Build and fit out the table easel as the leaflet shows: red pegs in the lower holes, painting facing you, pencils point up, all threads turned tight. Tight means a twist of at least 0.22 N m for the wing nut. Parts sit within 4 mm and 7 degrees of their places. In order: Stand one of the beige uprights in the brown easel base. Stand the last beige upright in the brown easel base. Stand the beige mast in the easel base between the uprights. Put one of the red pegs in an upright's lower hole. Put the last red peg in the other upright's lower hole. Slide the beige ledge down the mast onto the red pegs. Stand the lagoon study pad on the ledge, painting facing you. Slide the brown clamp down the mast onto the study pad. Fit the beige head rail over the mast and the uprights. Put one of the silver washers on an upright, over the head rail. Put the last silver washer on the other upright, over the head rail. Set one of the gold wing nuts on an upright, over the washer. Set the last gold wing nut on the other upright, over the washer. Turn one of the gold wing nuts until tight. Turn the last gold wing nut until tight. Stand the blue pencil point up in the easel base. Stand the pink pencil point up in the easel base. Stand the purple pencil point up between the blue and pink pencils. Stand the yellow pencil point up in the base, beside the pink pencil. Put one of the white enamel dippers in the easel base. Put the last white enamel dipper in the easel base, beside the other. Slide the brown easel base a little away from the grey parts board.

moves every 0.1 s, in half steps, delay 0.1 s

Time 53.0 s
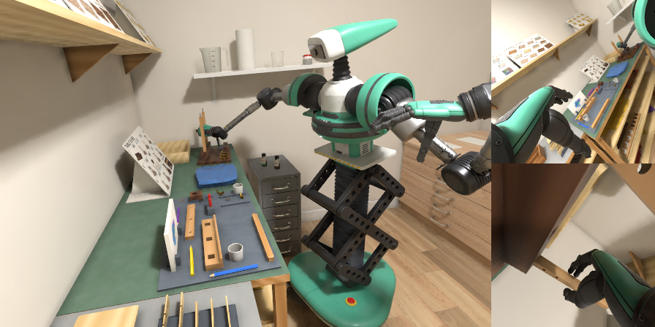C520 R429598696492501600400500492030t515525624i523570625m506570625r490540562l479538557e527548641 L584549407457587524576550457096t515512623i521394624m504394625r487393622l472396602e646582429

R500480487r500500502l500500501
R501470482r500500502l500501501
R502464479r500500502
R502462476l500501501
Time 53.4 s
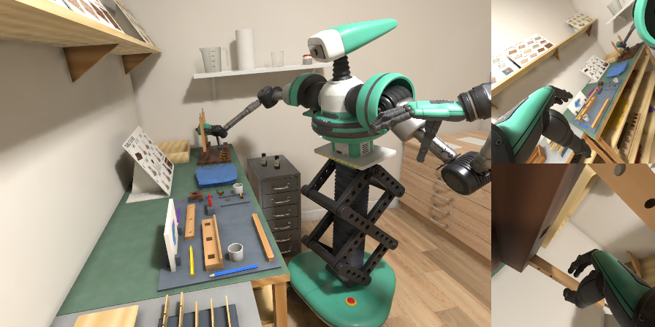C520 R429593693492501600400500492030t515524624i523570625m506570625r490540565l479538559e529545643 L584549407457587524576550457096t515512623i521394624m504394625r487393622l472396602e646582429

R502464476
R501470482
R500480487
R501490494
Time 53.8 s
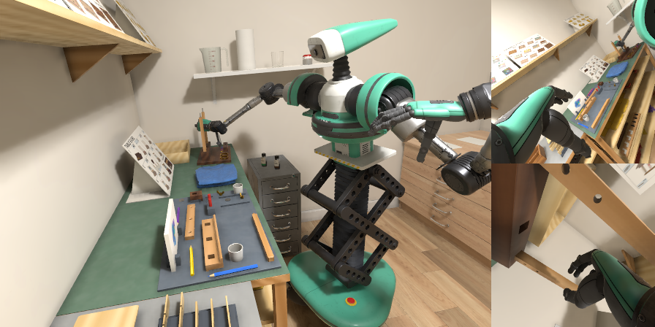C520 R429587689492501600400500492030t515524624i523570625m506570625r490540566l479539559e530542644 L584549407457587524576550457096t515512623i521394624m504394625r487393622l472396602e646582429

hold
hold
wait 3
R500502500
hold
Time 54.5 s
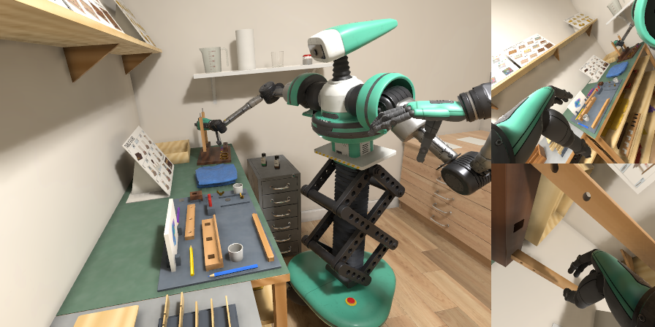C520 R429586688492501600400500492030t515524624i523570625m506570625r490540566l479539559e531541644 L584549407457587524576550457096t515512623i521394624m504394625r487393622l472396602e646582429

hold
hold
R513494498504502495500t500501500i500499500m500499500
R531490494506504488500t501506499i500497499m500498500
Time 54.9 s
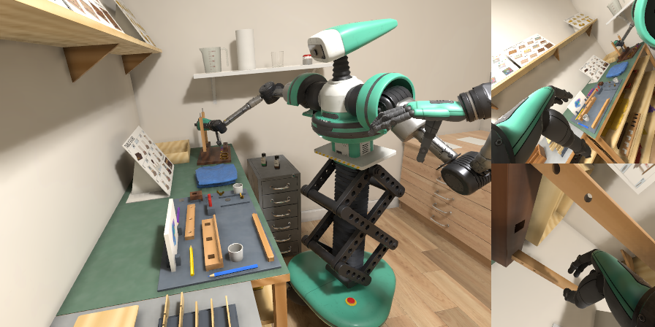C520 R430586688493500600400501493030t515524624i523570625m506570625r490540566l479539559e531541644 L584549407457587524576550457096t515512623i521394624m504394625r487393622l472396602e646582429

R556486491506506478500t500501500i500499500m500499500
R575484487507510470500t501506499i500497500m500498500r500500499e539450516
R598486482507514460500t500498501i500500501m500500501r499500500e546446515
R614494475505518449500r500500501e548444511
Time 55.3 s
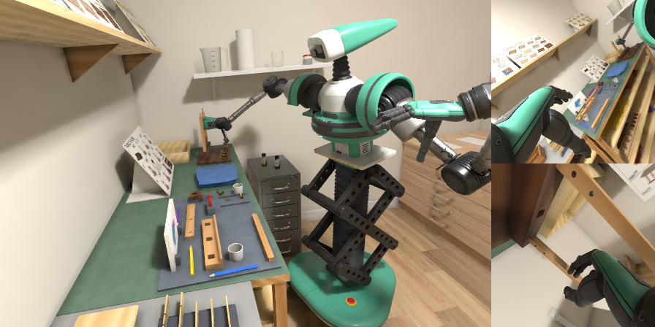C520 R444583685498496600402520499023t515529624i523567625m506568625r490540565l479539559e538531647 L584549407457587524576550457096t515512623i521394624m504394625r487393622l472396602e646581429

R621506465499522441500i500501500r500500501e545448507
R617516453493524438500
R605528437485522434500
R593538423477520432500
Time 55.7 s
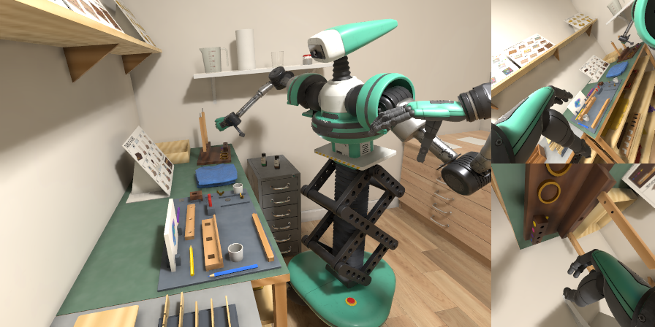C520 R466585679509496600416554510027t515526625i523568625m506568626r490540566l479539559e545523648 L584549407457587524576550457096t515512623i521394624m504394625r487393622l472396602e646582429

R575544409470514433500
R558548400464510435500
R542548389459502438500
R532546382456498441500
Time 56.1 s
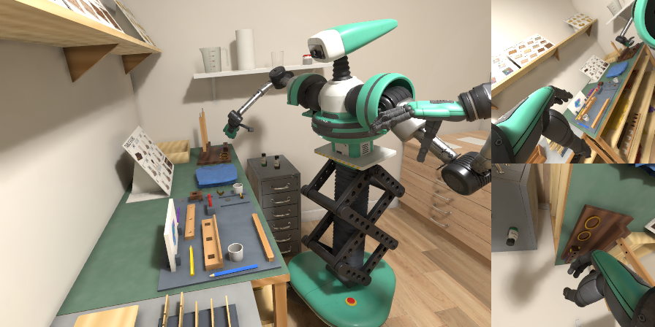C520 R481595661518510598450586501027t515526625i523568625m506568626r490540566l479539559e545523648 L584549407457587524576550457096t515512623i521394624m504394625r487393622l472396602e646582429

R521538377451492444500
R514534375449486448500
R507526372447482455500
R503520370446480458500
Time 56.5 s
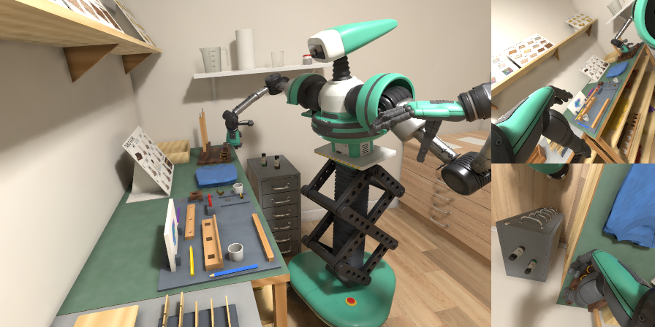C520 R485603636518534592486594469027t515526625i523568625m506568626r490540566l479539559e538530647 L584549407457587524576550457096t515512623i521394624m504394625r487393622l472396602e646582429

R500514370446476461500
R498510370444474465500
R496506371444472469500
R495502369444472472500
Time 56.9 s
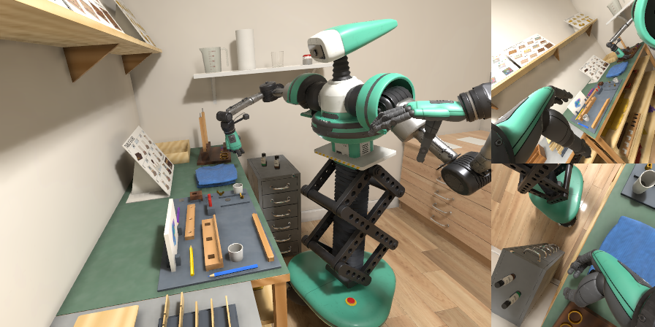C520 R485607607516564575521572434027t515526625i523568625m506568626r490540566l479539559e528542642 L584549407457587524576550457096t515512623i521394624m504394625r487393622l472396602e646582429

R495498369446470475500
R493494370446468478500e453540460
R494492372446466481500
R494490372446466485500
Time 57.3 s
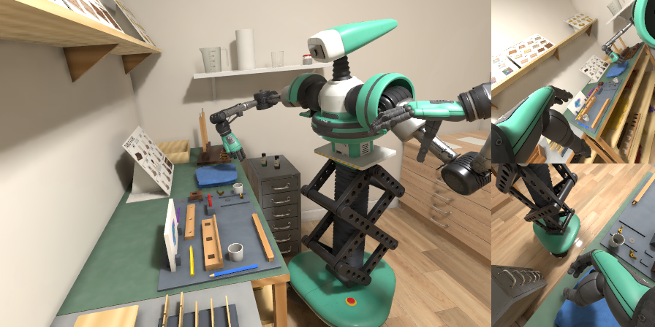C520 R485607580514585551547540421027t515526625i523568625m506568626r490540566l479539559e518551634 L584549407457587524576550457096t515512623i521394624m504394625r487393622l472396602e646582429

R497492372449466485500
R496492374452466489500
R498494374453466490500
R501496374454466492500
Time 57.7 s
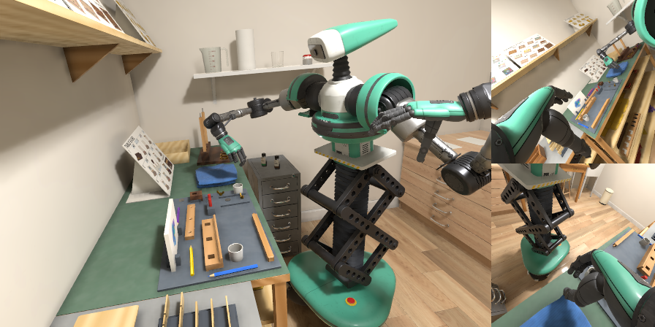C520 R484607557513595527566512426027t515526625i523568625m506568626r490540566l479539559e512558625 L584549407457587524576550457096t515512623i521394624m504394625r487393622l472396602e646582429

R506498374456464495500
R508500374458464497500e467536415
R511502374462464499500e470530410
R514506375466464501500e475528404
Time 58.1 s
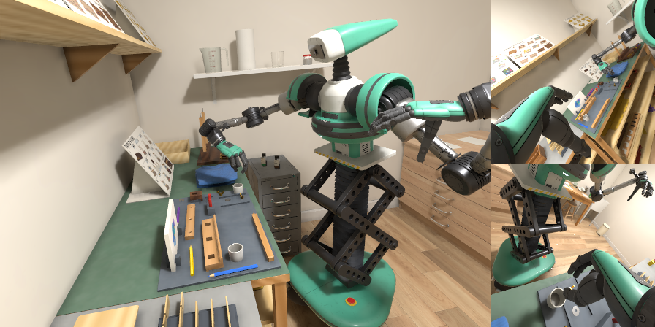C520 R486607527515599499584487448027t515526625i523568625m506568626r490540566l479539559e503568605 L584549407457587524576550457096t515512623i521394624m504394625r487393622l472396602e646582429

R518512374468462504500e482526396
R524518375470462507500e487520392
R528524377474460509500e492512389
R532528379477460512500
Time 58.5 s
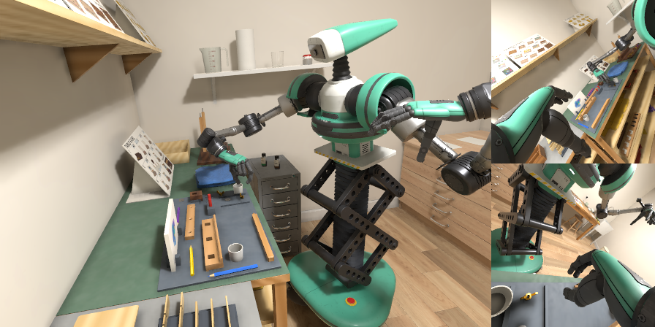C520 R490609504515598484594481472027t515526625i523568625m506568626r490540566l479539559e501571588 L584549407457587524576550457096t515512623i521394624m504394625r487393622l472396602e646582429

R532534386482460516500
R531536397486462521500
R525536414490466520500
R520532433493472520500
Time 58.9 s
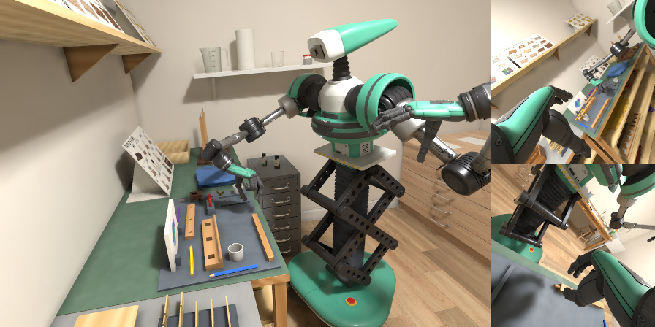C520 R497617480510597476600491504027t515526625i523568625m506568626r490540566l479539559e503572561 L584549407457587524576550457096t515512623i521394624m504394625r487393622l472396602e646582429

R514526452495478516500
R509518468497486512500
R504510482499492506500
R501502494500498503500
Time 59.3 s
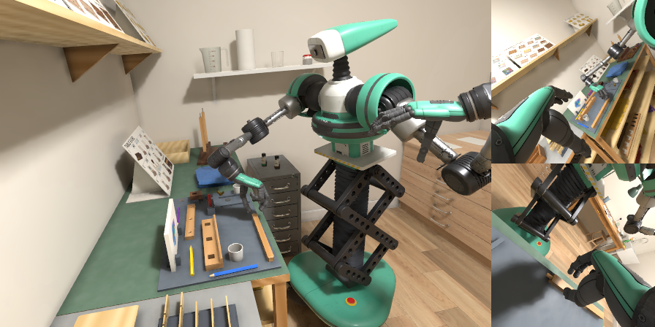C520 R499621472505597475599499515027t515526625i523568625m506568626r490540566l479539559e506570553 L584549407457587524576550457096t515512623i521394624m504394625r487393622l472396602e646582429

hold
hold
hold
hold
R500506500
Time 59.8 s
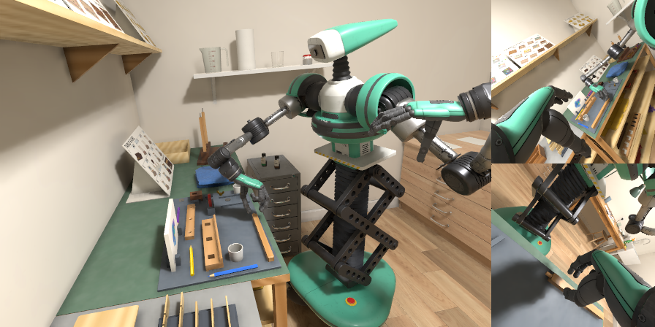C520 R499621472504597475599500516027t515526625i523568625m506568626r490540566l479539559e506570552 L584549407457587524576550457096t515512623i521394624m504394625r487393622l472396602e646582429

R498516501501498502500
R500524503
R500528503
R500528503
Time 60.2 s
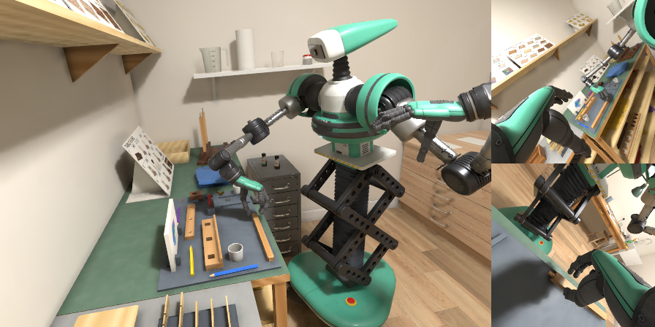C520 R499625472504597475599501517027t515526625i523568625m506568626r490540566l479539559e507571551 L584549407457587524576550457096t515512623i521394624m504394625r487393622l472396602e646582429

R500524500
R500518500
R500512500
R500506500
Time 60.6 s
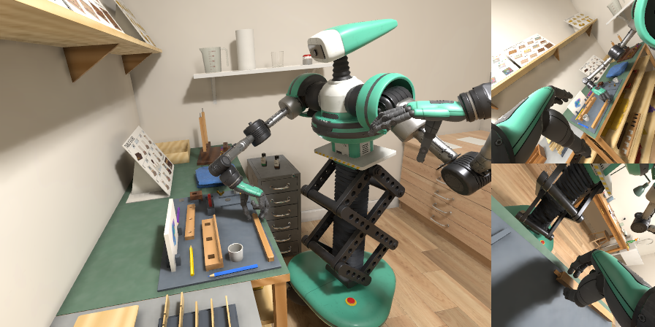C520 R499629473504597475599500517027t515526625i523568625m506568626r490540566l479539559e508573550 L584549407457587524576550457096t515512623i521394624m504394625r487393622l472396602e646582429

hold
hold
hold
Rt500506500i500495500m500494500
hold
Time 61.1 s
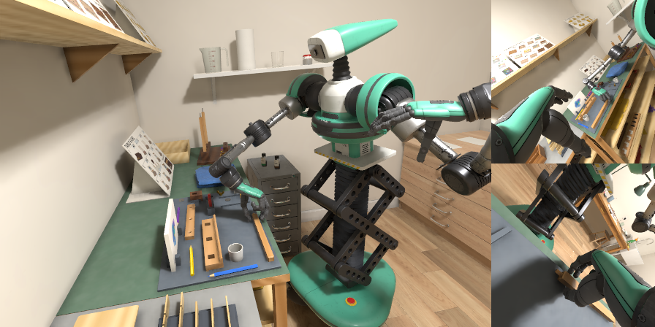C520 R499630472504597475599501517025t515527625i523567626m506567626r490540566l479539559e508573550 L584549407457587524576550457096t515512623i521394624m504394625r487393622l472396602e646582429

Rt500506500i500495500m500494500
Rt500506500i500494500m500494500
Rt500503500m500498500
Rt500505498i500498499m500497498
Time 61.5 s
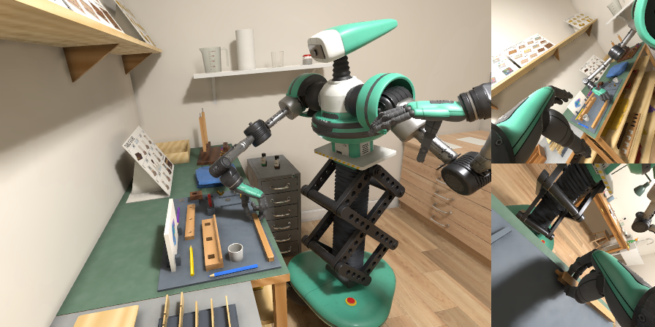C520 R499630472504597475599501517015t515532625i524562626m506562627r490540566l479539559e508573550 L584549407457587524576550457096t515512623i521394624m504394625r487393622l472396602e646582429

Rt501515494i499494497m500493496r500500498l500500498
Rt502525491i498490496m500489495r500500497l501500497
R500496500t503526489i498488495m499487494r500500497
R501488502t503525490i498488496m499487494r500500497l501501497
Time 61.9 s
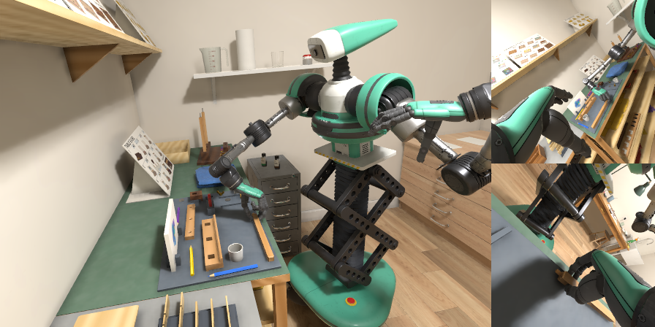C520 R499630472504597475599501517012t515534624i523561625m506561625r490540564l479539557e508573550 L584549407457587524576550457096t515512623i521394624m504394625r487393622l472396602e646582429

R500478500r500500497e492488506
R500468500r500500497l500500498
R500462500r500500497l500500498
R501462502
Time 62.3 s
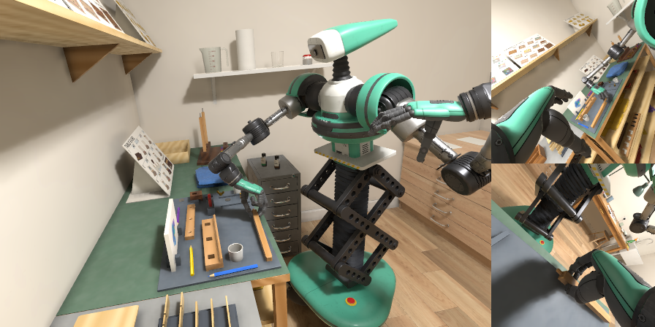C520 R499624473504597475599501517012t515534624i523561625m506561625r490540560l479540554e506570552 L584549407457587524576550457096t515512623i521394624m504394625r487393622l472396602e646582429

R500466500r500501497l500501498
R500472500
R500482500
Rr500501499l500501499
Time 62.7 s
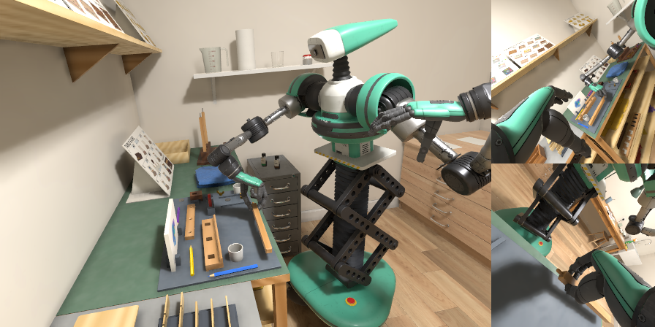C520 R499619473503597475599501517012t515534624i523561625m506561625r490541558l479541552e505569552 L584549407457587524576550457096t515512623i521394624m504394625r487393622l472396602e646582429

hold
hold
Rr499501499l501498502
hold
hold
Rl502498501
Rl502498501
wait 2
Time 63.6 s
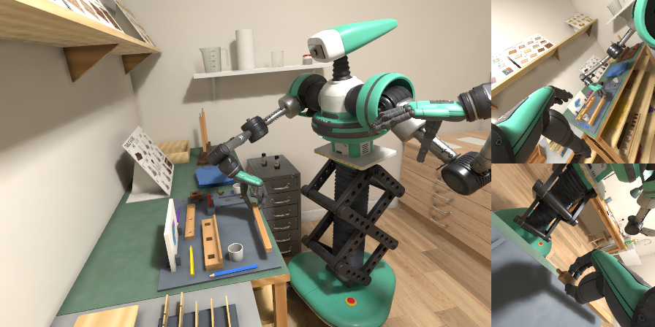C520 R499619472504597475599501517012t515534624i523561625m506561625r490542557l480538554e505569552 L584549407457587524576550457096t515512623i521394624m504394625r487393622l472396602e646582429

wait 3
Re509514498
Re515524494
Re517526492
hold
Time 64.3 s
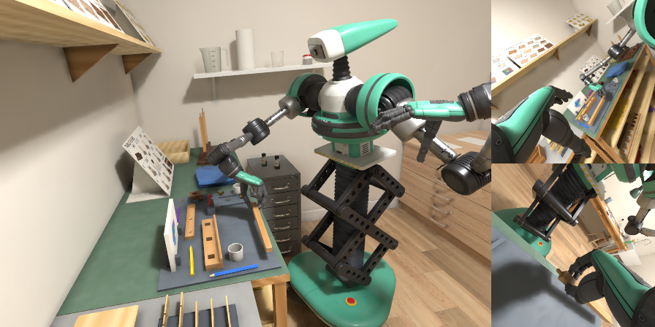C520 R499619473504597475599500517012t515534624i523561625m506561625r490542557l480538554e507572551 L584549407457587524576550457096t515512623i521394624m504394625r487393622l472396602e646582429

hold
hold
R508486497499502498500
R517468492496506495500
R528446487497510492500
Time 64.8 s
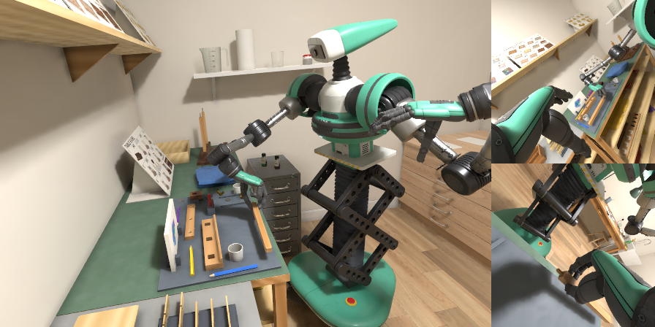C520 R500617472504597475599500516012t515534624i523561625m506561625r490542557l480538554e508573551 L584549407457587524576550457096t515512623i521394624m504394625r487393622l472396602e646582429

R535430484498514487500
R548404481498520481500e495494506
R555386484499526476500e493494510
R555374494502530473500
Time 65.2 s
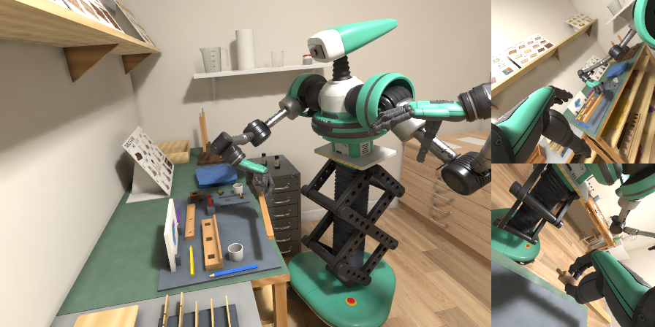C520 R508601469510596473599490504012t516534624i523561625m506561625r490542557l480538554e507572553 L584549407457587524576550457096t515512623i521394624m504394625r487393622l472396602e646582429

R551374505504534469500
R542372519510540463500
R530374530515546459500
R511382542519552456500
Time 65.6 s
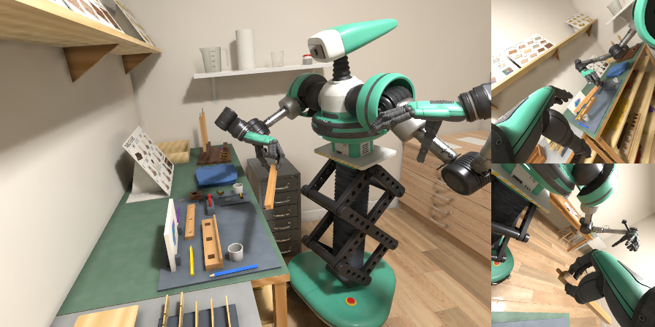C520 R518576470524593473593470478012t516534624i523561625m506561625r490542557l480538554e505573557 L584549407457587524576550457096t515512623i521394624m504394625r487393622l472396602e646582429

R495396551521556454500e485504561
R475418556524560455500
R460436560525562456500
R445456561523562458500
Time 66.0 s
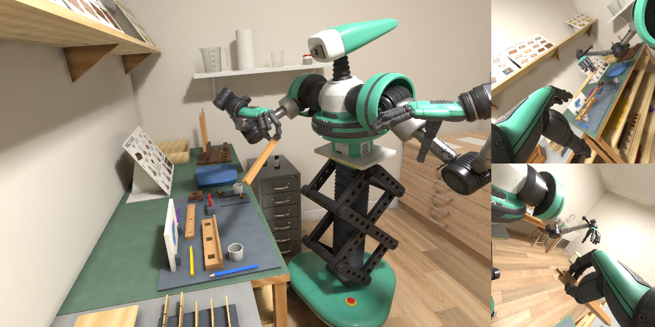C520 R517556480540588475564453440012t516534624i523562625m506561625r490542557l480538554e502573571 L584549407457587524576550457096t515512623i521394624m504394625r487393622l472396602e646582429

R435470561523562460500
R425484563523564463500
R419494568523566463500
R414504572521566464500
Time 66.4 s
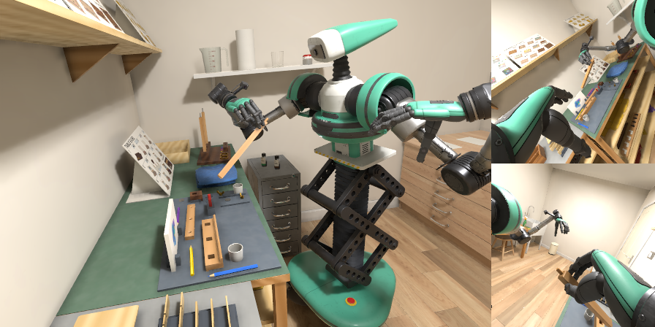C520 R503550492550580468518454413012t516534624i523562625m506561625r490542557l480538554e503575590 L584549407457587524576550458096t515512623i521394624m504394625r487393622l472396602e646582429

R409508575519568468500
R405514581518568471500e527480607
R402516586517570472500
R404518592515568476500
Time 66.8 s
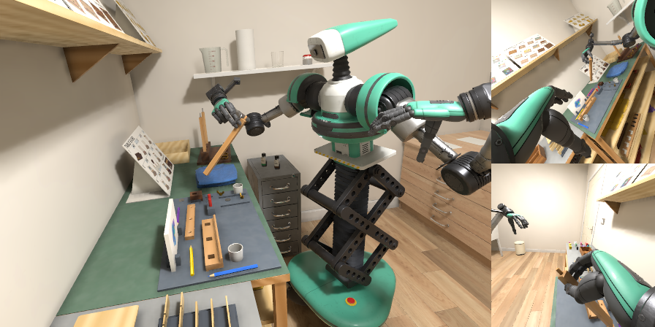C520 R487552505550575455472465411012t516534624i523562625m506561625r490542557l480538554e507573606 L584549407457587524576550457096t515512623i521394624m504394625r487393622l472396602e646582429

R405516596513568480500
R410514600512566483500
R412512603511566484500
R413508605509564488500
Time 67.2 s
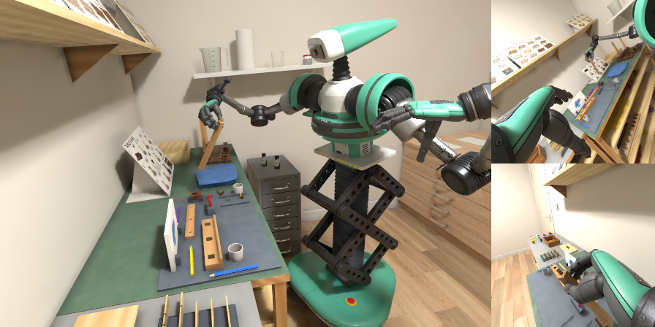C520 R464555526534573440425482436012t516534624i523562625m506561625r490542557l480538554e517564628 L584549407457587524576550457096t515512623i521394624m504394625r487393622l472396602e646582429

R416506608507564492500
R421500611505562494500
R428492611503562498500
R431484611503560500500
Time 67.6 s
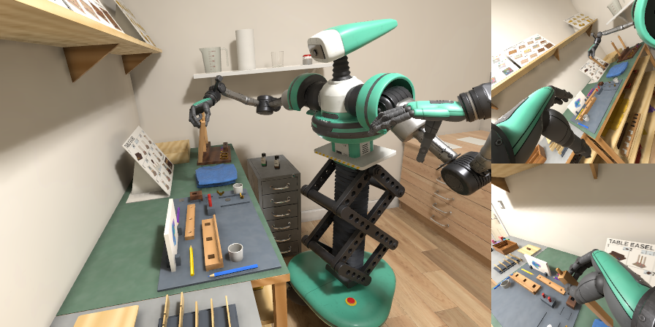C520 R447556548510574433404489474012t516534624i523562625m506561625r490542557l480538554e527552640 L584549407457587524576550457096t515512623i521394624m504394625r487393622l472396602e646582429

R435482613501560504500
R436476618498560507500
R438474621496560508500
R444470622493558510500
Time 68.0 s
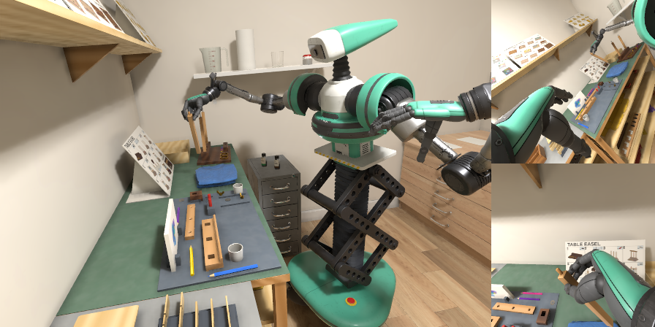C520 R432551570480572434402486515012t516534624i523562625m506561625r490542557l480538554e531558641 L584549407457587524576550458096t515512623i521394624m504394625r487393622l472396602e646582429

R449470623491558512500
R456470625488556514500
R463474627485556516500e512532493
R471484632482556516500e516540491
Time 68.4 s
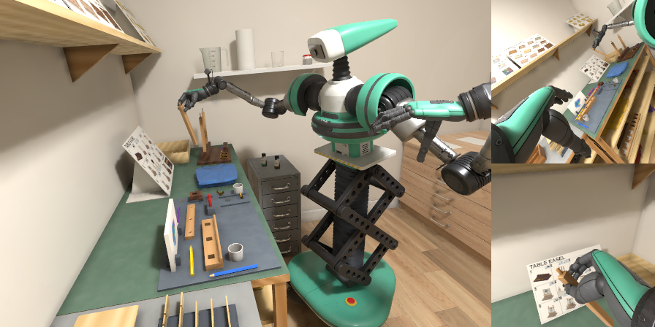C520 R422545591453566441414481548012t516534624i523562625m506561625r490542557l480538554e532563640 L584549407457587524576550457096t515512623i521394624m504394625r487393622l472396602e646582429

R480494634479554516500e516544488
R490508637479550516500e517554482
R500518637479548516500e520556480
R510530637480546513500e523556478
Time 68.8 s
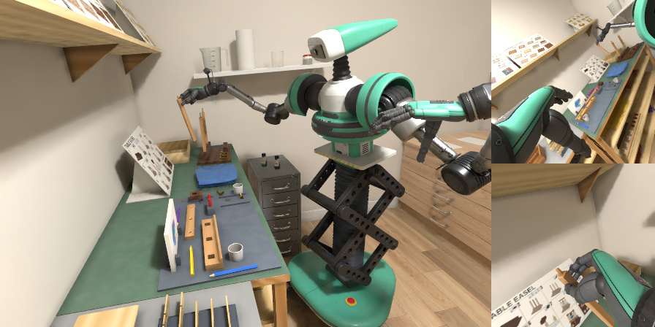C520 R416543622425550457442482580012t516534624i523562625m506561625r490542557l480538554e536574637 L584549407457587524576550457096t515512623i521394624m504394625r487393622l472396602e646582429

R520538634480542513500e523554478
R530544630481540512500e525552476
R537548627483538508500e525548476
R541548619486536508500e524540475
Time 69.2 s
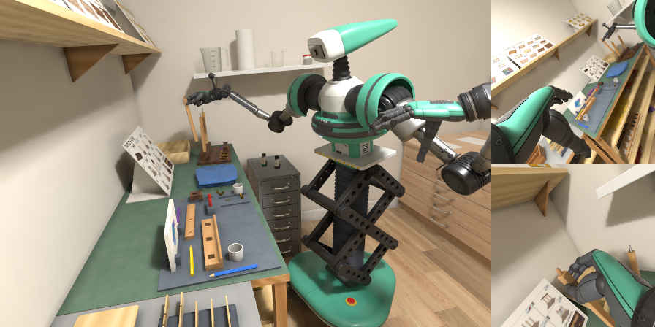C520 R420549649411538474469491594012t516534624i523562625m506561625r490542557l480538554e541583633 L584549407457587524576550457096t515512623i521394624m504394625r487393622l472396602e646582429

R541546602488530507500
R528532564492520503500
hold
hold
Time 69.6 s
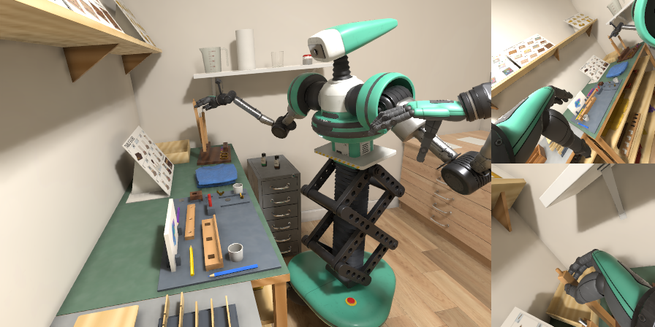C520 R426555666407533487485496599012t516534624i523562625m506561625r490542557l480538554e544588631 L584549407457587524576550457096t515512623i521394624m504394625r487393622l472396602e646581429

hold
R500502500
hold
R504502505
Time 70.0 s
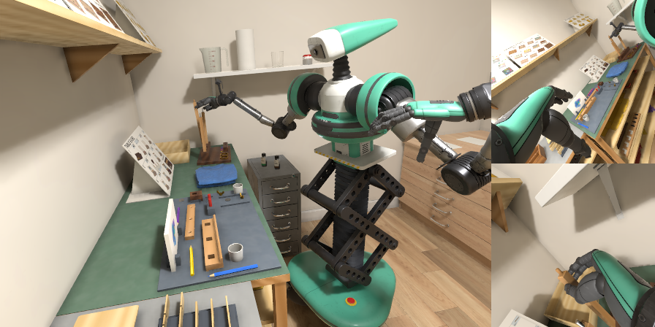C520 R426556666407533488486496599012t516534624i523562625m506561625r490542557l480538554e544588630 L584549407457587524576550457096t515512623i521394624m504394625r487393622l472396602e646582429

R515508524498508501500
R528516544497514502500
R530518547497514502500
R522514536498510501500
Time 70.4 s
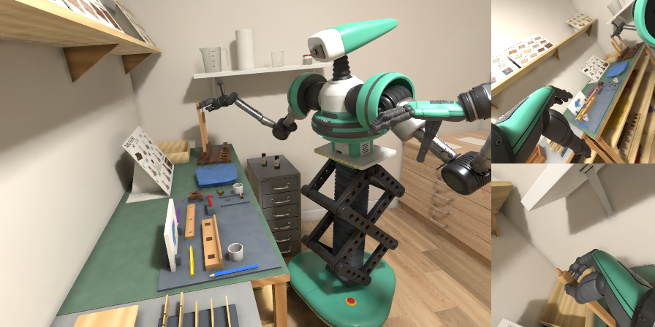C520 R430558673406532494492498600012t516534624i523562625m506561625r490542557l480538554e546590629 L584549407457587524576550457096t515512623i521394624m504394625r487393622l472396602e646582429

R510508517
hold
hold
R500498500
